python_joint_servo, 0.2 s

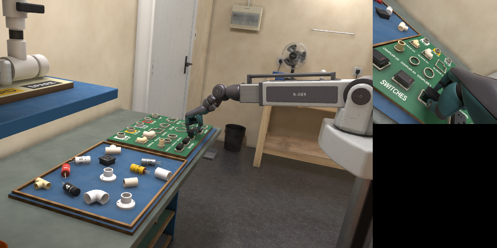R joints 32 78 69 15 -44 -25, 615 -303 868, 0 0 -100, 97 -26 0, 0, tips 16 32 122, 16 64 122, 7 32 70, -8 28 65, -17 31 56. Torso joints 678. Base. Camera 622 1097 1337, 1 -95 -30, -99 -5 11
arm.servo_j([0.564, 1.369, 0.069, 0.256, -0.761, -0.431])
arm.gripper.move(0.000)
arm.move_thumb(0.016, 0.032, 0.122)
arm.move_index(0.016, 0.064, 0.122)
arm.move_middle(0.007, 0.032, 0.070)
arm.move_ring(-0.008, 0.028, 0.065)
arm.move_little(-0.017, 0.031, 0.056)
torso.move(0.678)
base.move(0.000, 0.000, 0.000)

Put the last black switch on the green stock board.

arm.servo_j([0.561, 1.361, 0.067, 0.247, -0.738, -0.422])
arm.move_thumb(0.017, 0.045, 0.117)
arm.move_index(0.017, 0.052, 0.119)
arm.move_middle(0.007, 0.032, 0.069)
arm.move_ring(-0.008, 0.028, 0.063)
arm.move_little(-0.016, 0.031, 0.058)
